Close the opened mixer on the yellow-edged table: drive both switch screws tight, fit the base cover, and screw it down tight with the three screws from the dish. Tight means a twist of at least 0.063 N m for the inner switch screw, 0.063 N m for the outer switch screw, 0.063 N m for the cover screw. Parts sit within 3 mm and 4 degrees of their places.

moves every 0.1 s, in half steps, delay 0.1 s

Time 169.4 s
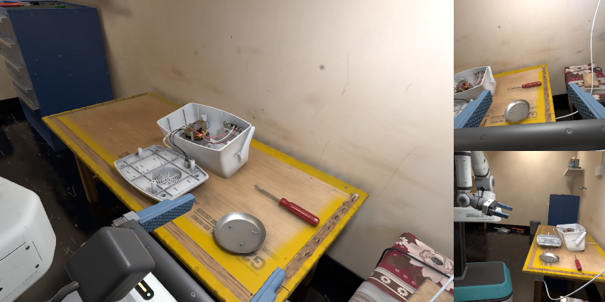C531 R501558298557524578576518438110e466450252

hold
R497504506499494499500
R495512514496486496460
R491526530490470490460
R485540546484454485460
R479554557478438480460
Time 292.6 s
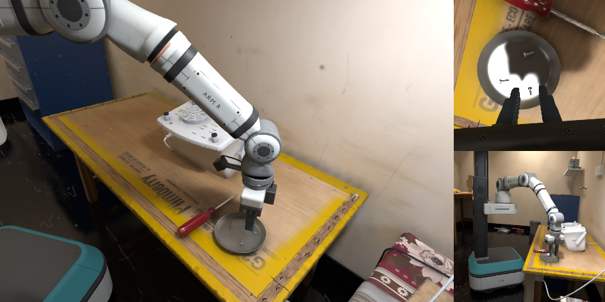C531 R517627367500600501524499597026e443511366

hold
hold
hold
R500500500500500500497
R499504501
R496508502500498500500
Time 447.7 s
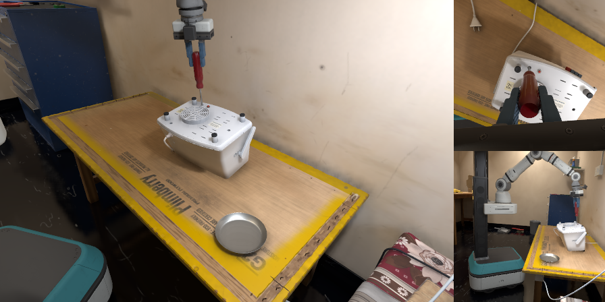C531 R476557465509599510595494471025e405453411

R499504501509574508500
R499500501503522503500
R500500500497460497500
R500500500493412490500
R500500500491390489500
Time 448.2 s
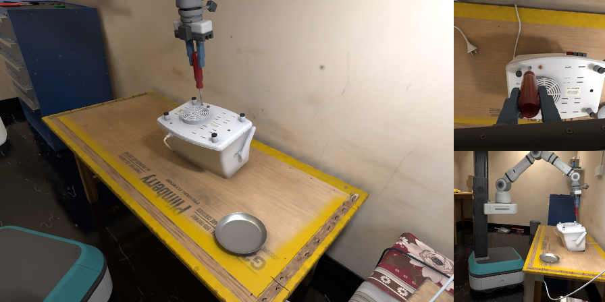C531 R476557465509599511588497452025e404452411

R501500501490384488500
R501500501490384488500
R501500501490384488500
R501500501491384486500
R501500501491384486500
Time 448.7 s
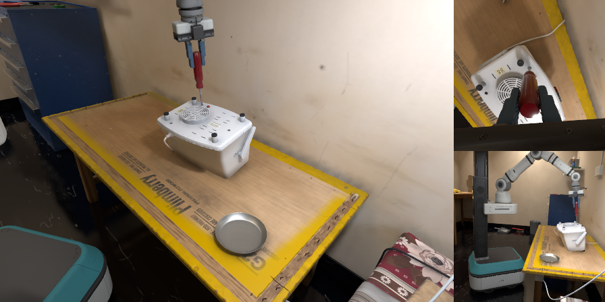C531 R476557465509599510584487553025e405452411

R501500501491384486500
R502500504491384486500
R500500503491384486500
R500500503492384488500
R500500503492384488500
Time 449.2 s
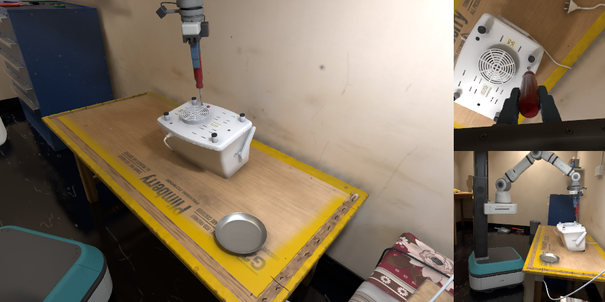C531 R476557465508599510492491599025e405453411

R500500503492384488500
R500500503494382486500
R500500503492382488500
R499500501492384488500
R499502501492384488500
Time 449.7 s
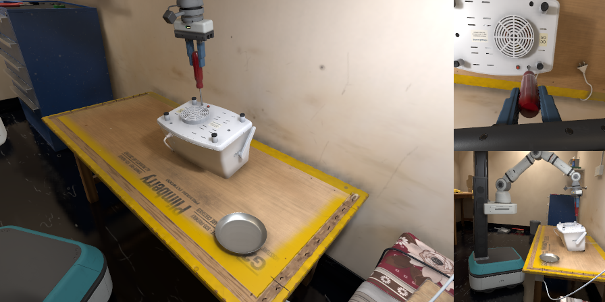C531 R476557465508599510409504540025e405453411

R499502501492384488500
R499502501491384489500
R499502501491384489500
R499502501492384488500
R500502500492384488500
